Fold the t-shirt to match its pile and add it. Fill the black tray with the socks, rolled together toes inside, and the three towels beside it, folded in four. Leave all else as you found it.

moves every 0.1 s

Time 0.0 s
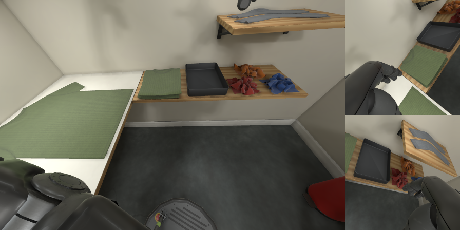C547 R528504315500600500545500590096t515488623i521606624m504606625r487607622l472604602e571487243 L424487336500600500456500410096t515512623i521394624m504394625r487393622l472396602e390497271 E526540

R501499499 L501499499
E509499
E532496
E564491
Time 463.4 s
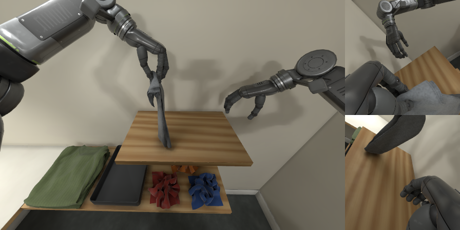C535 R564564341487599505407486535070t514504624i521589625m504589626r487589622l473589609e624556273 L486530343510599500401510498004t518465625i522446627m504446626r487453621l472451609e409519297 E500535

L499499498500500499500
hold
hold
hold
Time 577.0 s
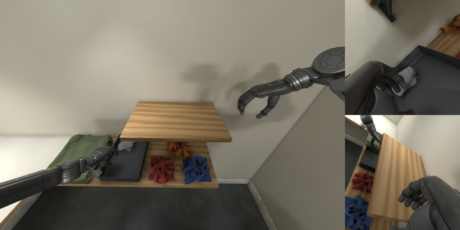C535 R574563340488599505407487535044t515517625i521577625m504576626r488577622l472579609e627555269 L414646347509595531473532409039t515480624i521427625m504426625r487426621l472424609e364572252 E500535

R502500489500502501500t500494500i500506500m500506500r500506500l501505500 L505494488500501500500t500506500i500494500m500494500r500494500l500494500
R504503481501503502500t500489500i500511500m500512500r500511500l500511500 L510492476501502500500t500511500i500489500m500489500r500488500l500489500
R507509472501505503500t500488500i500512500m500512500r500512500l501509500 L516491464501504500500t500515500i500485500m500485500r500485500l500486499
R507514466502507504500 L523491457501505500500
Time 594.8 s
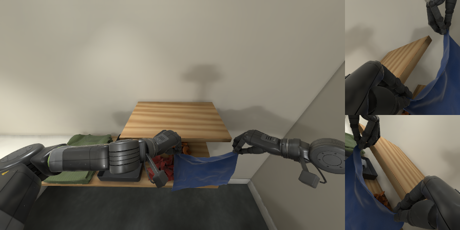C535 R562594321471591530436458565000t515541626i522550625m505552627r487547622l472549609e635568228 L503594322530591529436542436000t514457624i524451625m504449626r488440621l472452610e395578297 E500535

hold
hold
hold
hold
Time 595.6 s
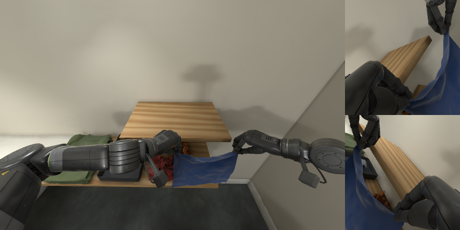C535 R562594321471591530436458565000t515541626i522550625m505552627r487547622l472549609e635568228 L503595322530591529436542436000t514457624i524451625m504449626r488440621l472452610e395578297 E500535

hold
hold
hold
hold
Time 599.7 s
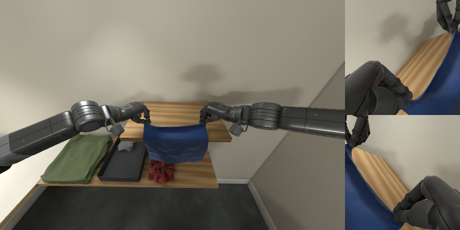C535 R532580351470588537445452568000t515541626i522550625m505552627r487547622l472549609e622532270 L471580351531588537444548433000t514457624i524451625m504449626r488440621l472452610e375566279 E500535

R500499530502504502500e489498517 L499499530502497498500
R501497529502503502500e489498516 L500498530502497498500
R500496529503503502500e489500516 L500496530503497498500
R501495530503503501500e489502516 L500495530503497499500
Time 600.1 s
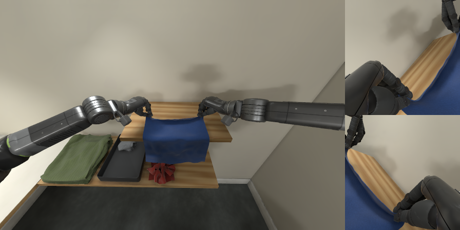C535 R533579363469586541449449569000t515541626i522550625m505552627r487547622l472549609e617531277 L471579364531586540448551432000t514457624i524451625m504449626r488440621l472452610e380567284 E500535

R500494530503503501500 L500494529503497499500
R501492529503503501500 L500493529503497498500e511496513
R500492528502503502500 L499492528503497498500e512498513
R500490526502502502500 L500490526502497498500e512498512
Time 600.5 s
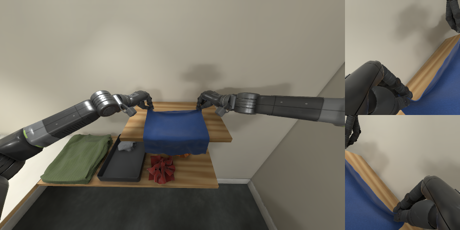C535 R533577375469584545452446569000t515541626i522550625m505552627r487547622l472549609e612531283 L471577376531584544451554432000t514457624i524451625m504449626r488440621l472452610e384566289 E500535

R500489525503503502500 L500489524502497499500
R500486523503503501500 L500486523503497499500
R500483522503503501500 L500483522503497498500
R500478521503503502500 L500479521503497498500
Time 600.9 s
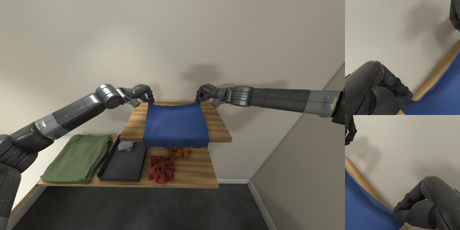C535 R533572385469582548456443569000t515541626i522550625m505552627r487547622l472549609e607530287 L471572386531582548455557431000t514457624i524451625m504449626r488440621l472452610e389565294 E500535

R500477519503503502500 L499476519503497498500
R500477516503503501500 L500477516503497499500
R500479513502503501500 L500479513502497499500
R500482509502502501500 L500483509502498499500
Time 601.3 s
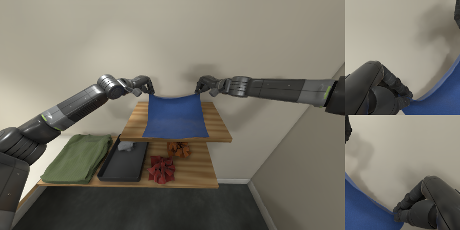C535 R533564392469580552459440569000t515541626i522550625m505552627r487547622l472549609e603525289 L471565392531580551458560432000t514457624i524451625m504449626r488440621l472452610e393562298 E500535

R501487506 L499487506
R500492502 L500492502
R500496500
L500499499
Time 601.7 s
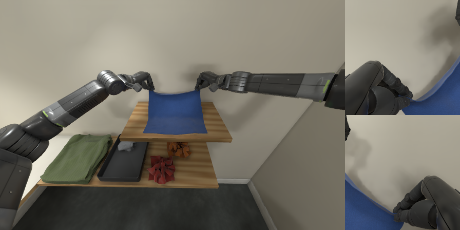C535 R533560395469579553461439568000t515541626i522550625m505552627r487547622l472549609e601523289 L471560395531579553460561432000t514457624i524451625m504449626r488440621l472452610e395561299 E500535

hold
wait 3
R500499498 L500499497
R501500497
hold
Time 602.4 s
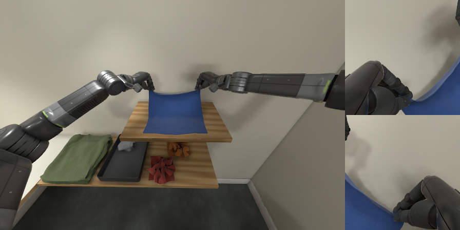C535 R533560394469579553461439568000t515541626i522550625m505552627r487547622l472549609e601523289 L471561395531579553460561432000t514457624i524451625m504449626r488440621l472452610e395561298 E500535

hold
R500498499
hold
R499498496 L500499496
R500499490499501500500 L500499490499500501500
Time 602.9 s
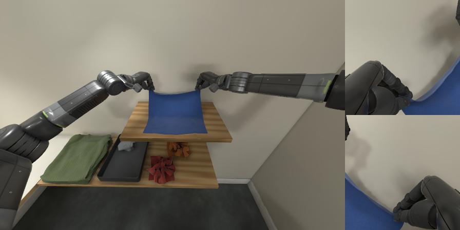C535 R533560394469579553461439568000t515541626i522550625m505552627r487547622l472549609e601523289 L471561395531579553460561432000t514457624i524451625m504449626r488440621l472452610e394561298 E500535

R500500483498501499500 L500499483498500501500
R500500477497500498500 L501499476497500502500
R499501474496500498500 L500501474497499502500e488496491
R500503473496500498500 L499503474497499502500
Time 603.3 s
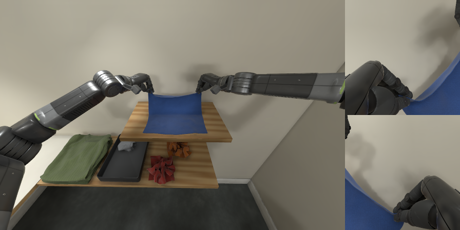C535 R533560387471581551460442571000t515541626i522550625m505552627r487547622l472549609e604520284 L471561387529581550459558430000t514457624i524450625m504449626r488440621l472452610e391560296 E500535

R500505474497500498500 L499505475497500502500
R499505476497500498500 L500505476497500502500
R500510477 L500509477497500501500
R500513477497500499500 L500512477497500501500
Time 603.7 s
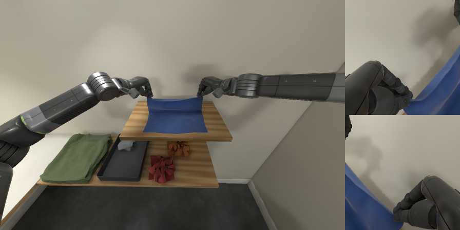C535 R533563377473584548459446573000t515541626i522550625m505552627r487547622l472549609e608519280 L471563378527584547458554427000t514457624i524450625m504449626r488440621l472452610e387560293 E500535

R501515477497500499500 L500514477
R500514477498500499500 L501516477498501501500
R500515477498500498500 L500516477498500502500
R499516478498500498500 L500516478497500502500
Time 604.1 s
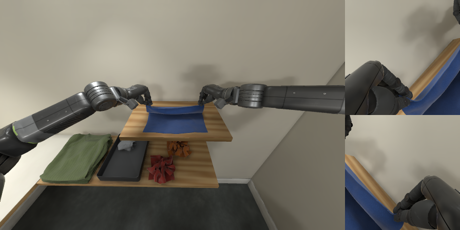C535 R533569368475586545458448575000t515541626i522550625m505552627r487547622l472549609e613523277 L471569369526586545457552426000t514457624i524450625m504449626r488440621l472452610e383562289 E500535

R499516479497500499500 L500516479497500501500
R500516480497500499500 L500516480497500501500
R500517480497500498500 L500517480497500502500
R500517480497500498500 L500517480497500502500
